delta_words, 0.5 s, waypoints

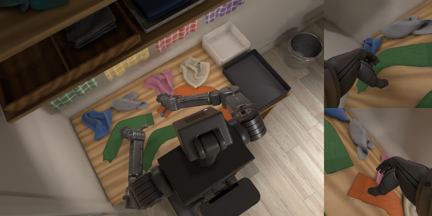R -132 1405 573, 0 100 0, -64 0 77, 54, tips 13 6 104, 18 73 105, 3 73 105, -11 73 102, -23 75 92. L -319 1405 400, 0 100 0, 83 0 -55, 54, tips 13 -6 104, 18 -72 105, 3 -73 105, -11 -73 102, -23 -75 92. Base. Camera 2288, -9 93 36, 100 10 0

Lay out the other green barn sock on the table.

R down 40 tipaway 0 close 1t500500500i500500500m500500500r500499500l500499500 L right 1 down 41 close 1t500500500i500499500m500500500r500500500l500500500
